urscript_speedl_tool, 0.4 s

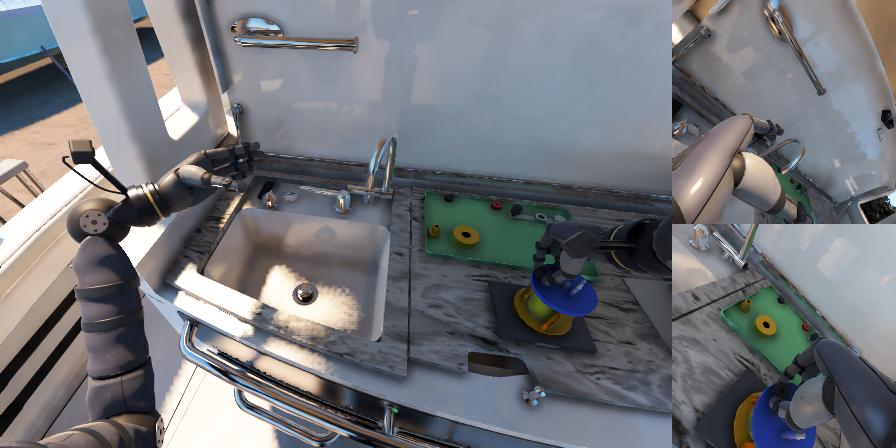R 354 423 299, 0 100 -1, 1 1 100, 7, tips 15 31 124, 15 62 126, 7 44 64, -9 41 58, -21 41 52. L -145 286 409, 100 -7 2, 1 -7 -100, 96, tips 15 12 123, 21 -106 124, 4 -106 125, -13 -107 122, -28 -104 102. Base. Camera 542, 0 72 70, 100 0 0

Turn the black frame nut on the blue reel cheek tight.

speedl(in_tool([-0.001, 0.000, 0.000, 0.00, 0.01, 1.83]), a=5) # right
rq_move(255) # right
set_thumb([-0.001, -0.003, 0.002]) # right
set_index([0.000, 0.000, 0.000]) # right
set_middle([0.000, 0.000, 0.000]) # right
set_ring([-0.002, 0.002, -0.002]) # right
set_little([0.000, 0.000, 0.000]) # right
speedl(in_tool([0.000, 0.000, 0.000, 0.00, 0.00, 0.00]), a=5) # left
rq_move(0) # left
set_thumb([0.000, 0.000, 0.000]) # left
set_index([0.000, 0.000, 0.000]) # left
set_middle([0.000, 0.000, 0.000]) # left
set_ring([0.000, 0.000, 0.000]) # left
set_little([0.000, 0.000, 0.000]) # left
set_base([0.000, 0.000, 0.000])
